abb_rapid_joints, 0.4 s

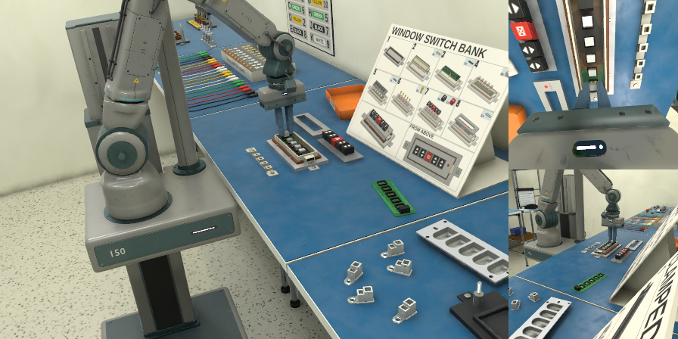R joints -84 17 20 119 -8 45 104, -17 410 43, 0 0 -100, 6 -100 0, 13. Torso joints 401. Base. Camera 1250 28 601, -87 20 -45, 28 95 -12
MoveAbsJ [-83.6,16.8,19.7,118.7,-7.8,45.5,104.5], vmax, fine, tool0;
g_MoveTo 12.8;
Set_torso [400.7];
Set_base [0.0,0.0,0.0];

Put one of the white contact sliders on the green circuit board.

MoveAbsJ [-76.1,16.9,17.3,113.8,-6.0,50.3,95.8], vmax, fine, tool0;
g_MoveTo 6.3;
Set_base [-0.1,0.0,0.0];
